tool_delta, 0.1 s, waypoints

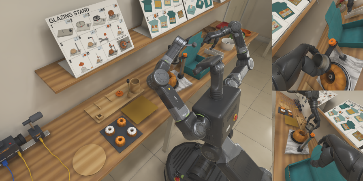R 526 698 1200, -34 94 -2, -94 -34 -7, 46, tips 14 5 124, 15 88 125, 7 44 74, -10 40 66, -21 39 60. L 277 730 1110, 1 99 11, 0 11 -99, 56, tips 15 -8 124, 24 -80 126, 6 -79 125, -10 -43 56, -22 -41 51. Base. Camera 987, 0 69 72, 100 0 0

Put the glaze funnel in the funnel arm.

R500500500500500500501t500500500i500501500m500500500r500500499l500500500 L500500473501499500507t500504500i500494500m500493500r501501501l500500501 B500499500
